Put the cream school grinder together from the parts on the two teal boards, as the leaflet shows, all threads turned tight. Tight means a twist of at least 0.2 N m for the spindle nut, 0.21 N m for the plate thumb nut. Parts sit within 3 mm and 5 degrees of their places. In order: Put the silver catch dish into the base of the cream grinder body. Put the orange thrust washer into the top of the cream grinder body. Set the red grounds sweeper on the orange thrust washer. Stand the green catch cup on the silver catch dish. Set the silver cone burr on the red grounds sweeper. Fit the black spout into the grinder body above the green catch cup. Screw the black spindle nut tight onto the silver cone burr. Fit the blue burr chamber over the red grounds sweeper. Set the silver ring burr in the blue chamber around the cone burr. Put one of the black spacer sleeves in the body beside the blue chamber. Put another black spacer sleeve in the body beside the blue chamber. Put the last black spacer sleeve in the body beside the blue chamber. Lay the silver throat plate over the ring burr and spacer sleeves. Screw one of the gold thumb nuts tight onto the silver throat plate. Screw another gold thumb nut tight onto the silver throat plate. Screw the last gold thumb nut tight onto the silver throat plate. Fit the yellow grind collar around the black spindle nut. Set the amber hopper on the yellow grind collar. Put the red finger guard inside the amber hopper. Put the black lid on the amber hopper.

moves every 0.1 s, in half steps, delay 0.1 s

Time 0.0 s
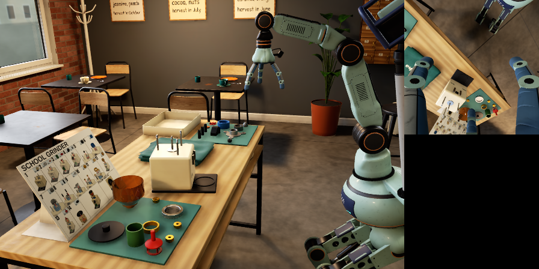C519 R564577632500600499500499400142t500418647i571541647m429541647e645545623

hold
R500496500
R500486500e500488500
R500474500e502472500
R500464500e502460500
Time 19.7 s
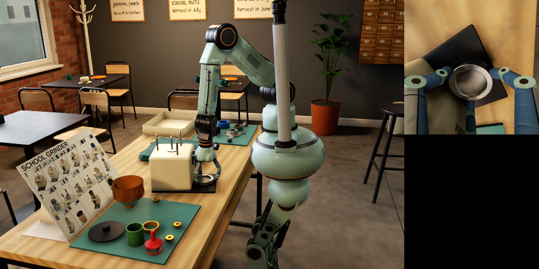C519 R502675618496600501542502409075t500453646i537522645m458522646e522528633

R498500500t500497500i509505502m498503500
Ri511505502m500502500
Rt500500501i506503501m501501500
R500490500t500501500i501500500m501500500
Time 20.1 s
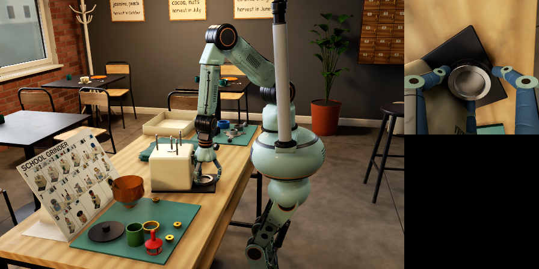C519 R502675618496600501542503409086t500449646i545526647m456525646e522528633

R504476499i498499500
R510458499
R518446500
R525430503t500510495i491495495m510494494
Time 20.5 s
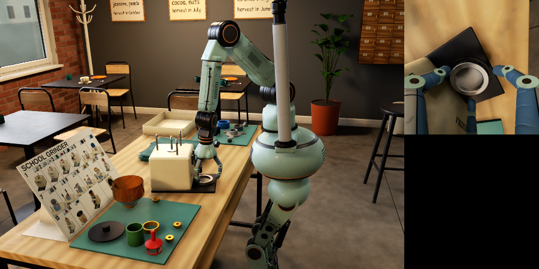C519 R502670618495600501542503409085t500450647i544525647m456525646e526524635

R532418510t500512493i490494494
R529418535t500512492i489494492m511494492
R519430566500502500500t500514490i488493489m512493490
R510446589500504498500t500510494i496498498m503498499
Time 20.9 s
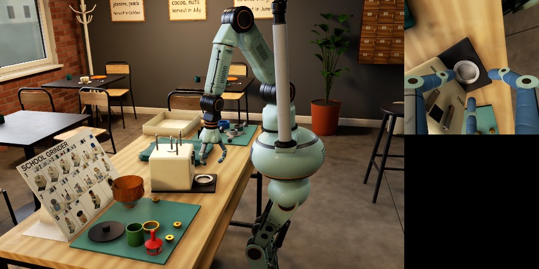C519 R509651623495600501542503409058t500463639i533519640m468519639e544509647

R503460602500504498500t500504500i497498500m503498500
R498474607502506498500t500494504i498499497m502499497
R496484609502508498500t500501498i498499495m502499495
R496492609502508500500t500499496
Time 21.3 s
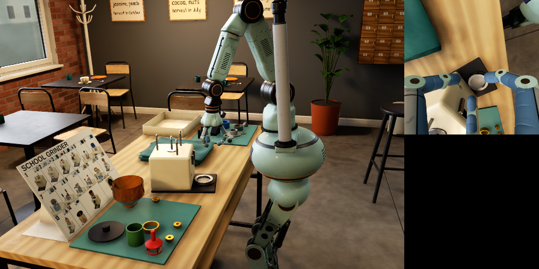C519 R509643646496600500538501408047t500467638i527516636m473515635e553504659

R496496611502508500500t500504495i498499498m502499498
R497502613502508498500
R495504614502508498500m502499500
R495508616502508500500t500499501
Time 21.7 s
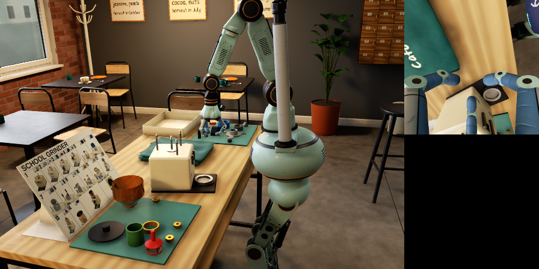C519 R509643670497600499533500405042t500471632i525515633m475514632e553504668

R497510613502508500500t500501500i494497498m505497498
R497512613502510498500i499500500m501500500
R497514613502510498500
R495514614504508499500i502501501m498501501
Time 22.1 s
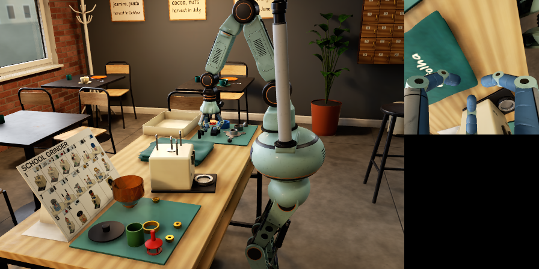C519 R508644694497600499526499403037t500471633i522513632m478513632e549507678

R495514614504508499500
R497516613502510498500
R497516615502510498500
R497516615502508498500
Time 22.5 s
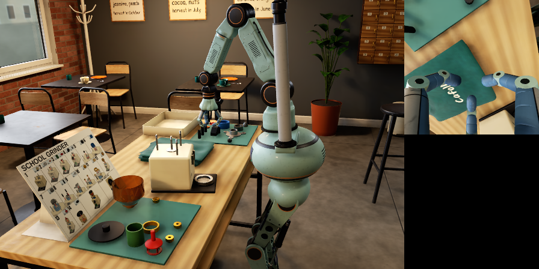C519 R507647715498600499521500402039t500472632i524514632m476514632e546510687

R496516611502508498500
R496516611502508500500
R497514613502508500500
R497514613502508498500
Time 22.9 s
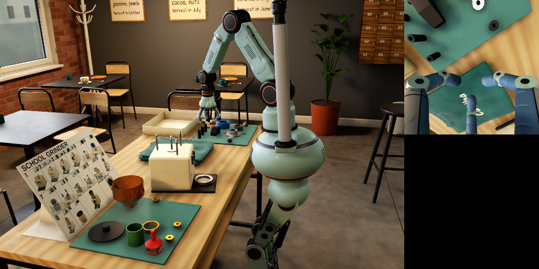C519 R507650743498600499514499401039t500472632i524514632m476514633e542520704

R496514611502510498500
R496514609502510500500
R498514609502508500500
R498516611502508500500
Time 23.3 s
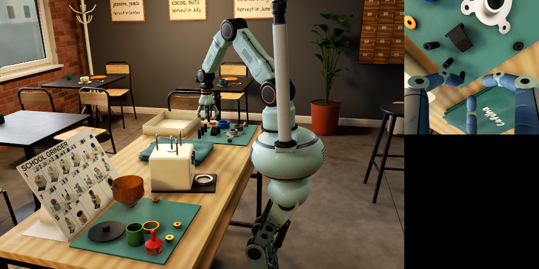C519 R506653767500600499507499400039t500472632i524514632m476514633e541531718

R496516609502508500500
R496520607502506500500
R498526607502504500500
R497536601502504500500
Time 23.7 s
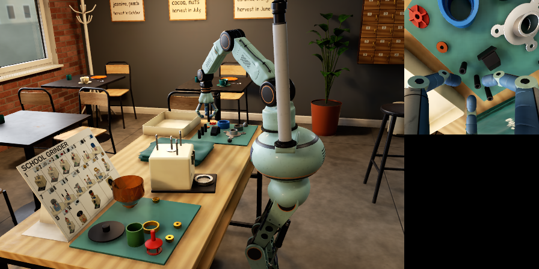C519 R506658791500600499502499400039t500472632i524514632m476514633e541547731

R498546589
R496550565
R499546536
R498532514
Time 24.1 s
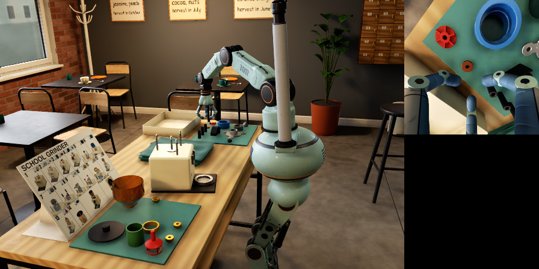C519 R505666807500600499501499400039t500472632i524514632m476514633e541562739

hold
hold
hold
hold
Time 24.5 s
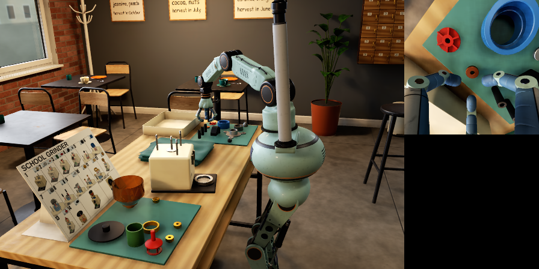C519 R505670809500600500501500400039t500472632i524514632m476514633e540567740

R502514502
R506528503
R506540503
R504544501
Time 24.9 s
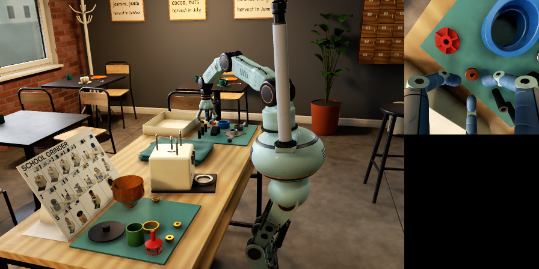C519 R506674810500600500501500400039t500472632i524514632m476514633e540570742

R502538500
R502528500
R500514500
R500504500
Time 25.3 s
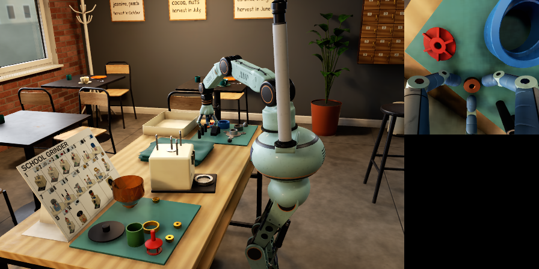C519 R507682809500600500501500400039t500472632i524514632m476514632e540574742

hold
Rt500506500i496497500m504498500
hold
Rm504498500
Rt500503500i496498500m504498500
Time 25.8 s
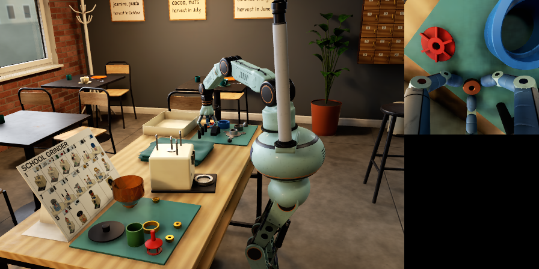C519 R507682810500600500501500400033t500476632i521512633m478513632e540574742

Rt500502500i496498500m504498500
Rt500502500i496498500m504498500
Rt500499500i499500500m501499500
Rt500505496i491495494m509495494
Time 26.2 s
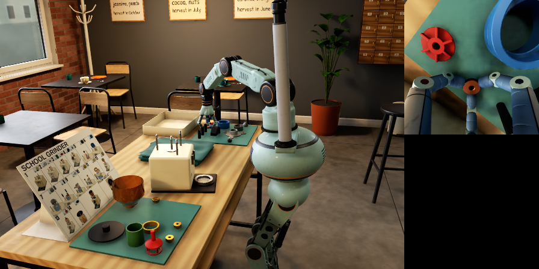C519 R507681810500600500501500400027t500478633i519511633m481511633e540574742

Rt500512492i483490487m517490487
Rt500517489i478487481m522487481
Ri479489483m520488483
Rt500515490m520488484
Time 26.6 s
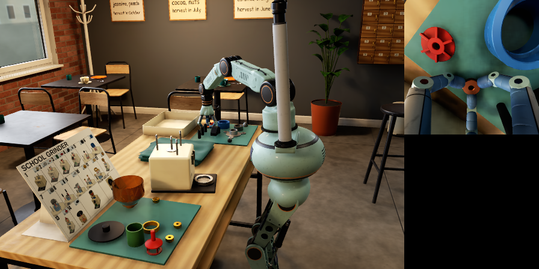C519 R507682810500600500501500400024t500479631i518509632m484510631e540574742

Rm519488484
hold
Rt500515490m519487484
R500498500
R500484500
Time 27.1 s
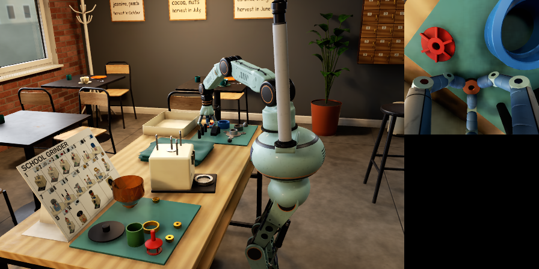C519 R507681810500600500501500400024t500479632i518509632m484510631e540574742

R499466496
R496446482
R489430465
R480426442
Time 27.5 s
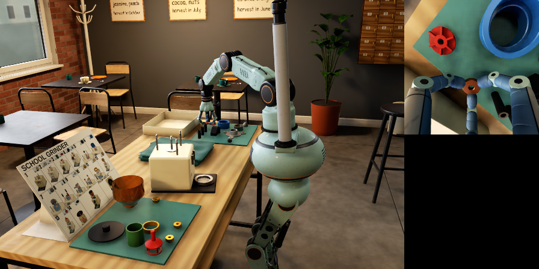C519 R505671806500600500501500400024t500479632i518509632m484510631e540563739

R475432421498498498500
R472444409498494498500
R471452403498494500500
R471458401498494500500
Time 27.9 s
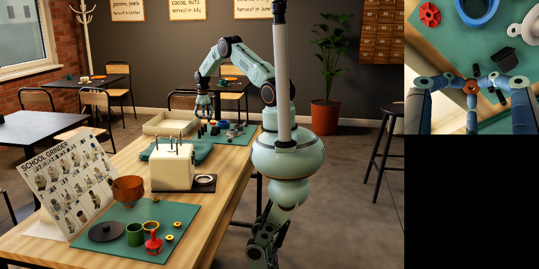C519 R500659790500600500503500400024t500479632i518509632m484510631e538548730

R469462399498492500500
R469468399498492498500
R469470399500492498500i477490483m518486485
R468470397500492500500
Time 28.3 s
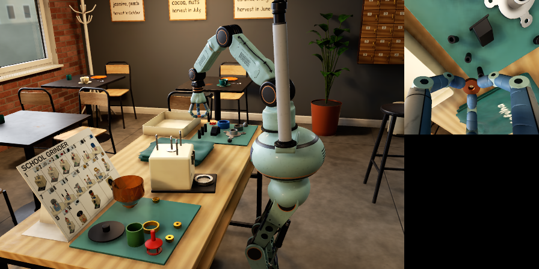C519 R494651768501600500509500400024t500479632i518509632m484510631e536534717

R469470399498492500500
R469470399498492500500
R468470397498490500500
R469472399498492500500
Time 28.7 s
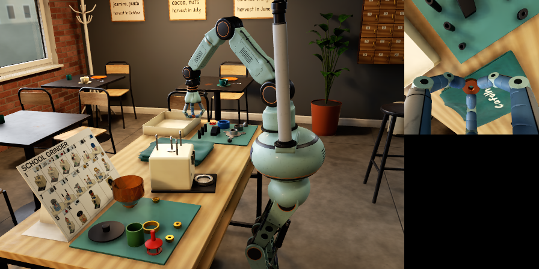C519 R487644745500600500515500401024t500479632i517509632m483510632e535524703

R469472401498492500500
R469470399498492500500
R468470397498492498500
R469470399498492498500
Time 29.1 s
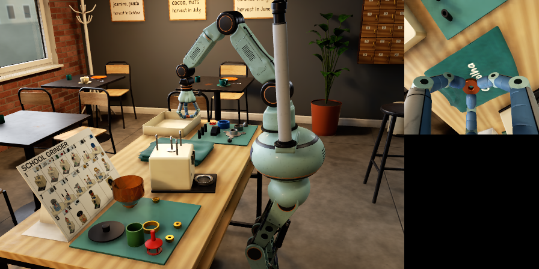C519 R479637720501600500522500402024t500479632i517509632m483510632e536516688

R468470397498490500500
R468470397498490500500
R470472397498492500500
R470472397500492500500
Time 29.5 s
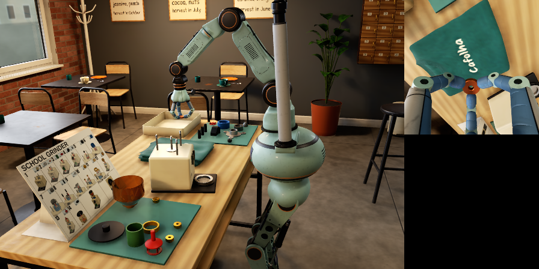C519 R473631700501600500528500404024t500479632i517509632m483510632e536514679

R474474396500492500500i479489483m520487483
R478478396498492500500
R480480394498492500500
R484484393498492500500
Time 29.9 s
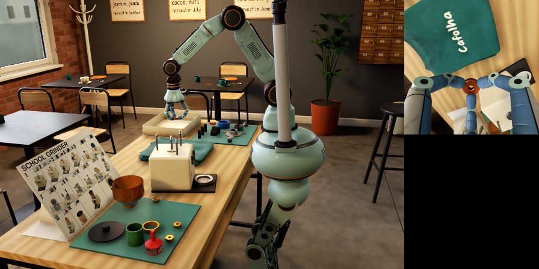C519 R467625674501600501534500406024t500479632i517509632m483510632e537511668

R490486390498492500500
R494488390498492500500
R496492394498494500500
R500496391498494500500
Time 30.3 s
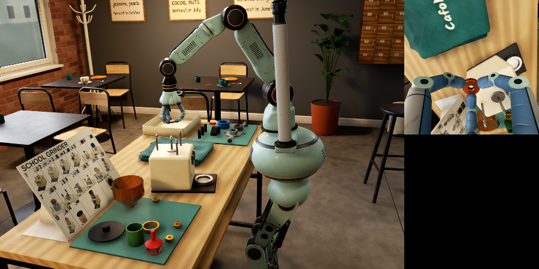C519 R465623650501600500540500408024t500479632i517509632m483510632e537511659

R506498390
R509500398498498500500
R510502406498498500500
R509504430
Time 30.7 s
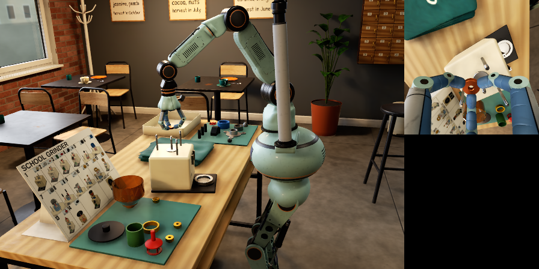C519 R467623627501600500542500409024t500479632i517509632m483510632e536512651

R506504453
R503502477
R501500494
hold
